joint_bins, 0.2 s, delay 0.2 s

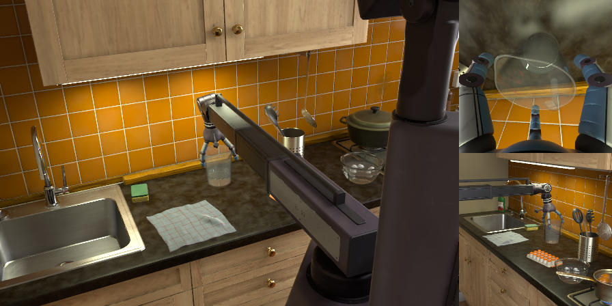R joints 48 223 259 -10 -80 -46, 669 -742 128, -1 -25 -97, 100 -2 0, 138, tips 0 -80 147, 66 38 147, -66 38 147. Torso joints 796. Camera -28 785 900, 35 -84 -42, -93 -37 -4

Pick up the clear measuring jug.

128 128 128 128 128 128 220 128 129 128 126 127 127 130 127 127 128
